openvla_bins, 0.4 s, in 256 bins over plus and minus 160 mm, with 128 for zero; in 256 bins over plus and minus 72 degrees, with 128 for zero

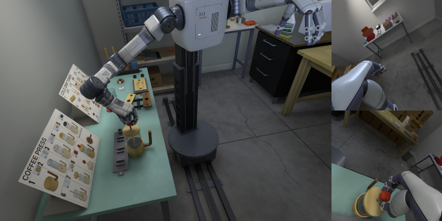R -170 52 872, 8 78 63, 99 -1 -11, 20, tips 15 30 124, 24 66 125, 6 64 125, -10 42 56, -22 41 51. L 416 -243 622, 8 78 63, -43 -54 72, 96, tips 15 12 123, 21 -106 124, 4 -106 125, -13 -107 122, -28 -104 102. Base. Camera 776, -8 -78 -63

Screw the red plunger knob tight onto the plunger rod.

129 134 131 128 128 128 12 128 128 128 128 128 128 128 128 128 128 128 128 128 128 128 128 128 128 128 128 128 255 128 128 128 128 128 128 128 128 128 128 128 128 128 128 128 128 128 128
